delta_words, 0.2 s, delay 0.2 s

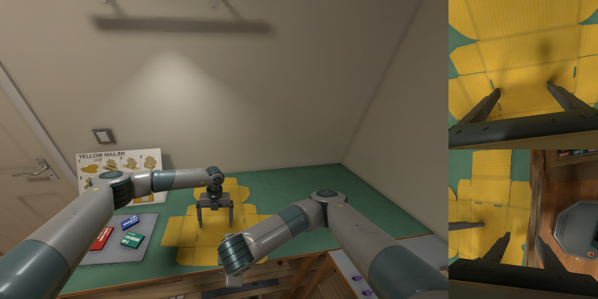R 25 655 262, 0 95 31, 2 31 -95, 70. L -41 668 421, 0 98 -18, 100 0 2, 128. Base. Camera 685, 0 52 86, 100 0 0

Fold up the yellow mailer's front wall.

R up 1 L right 2 down 12 near 22 tipnear 2 open 1
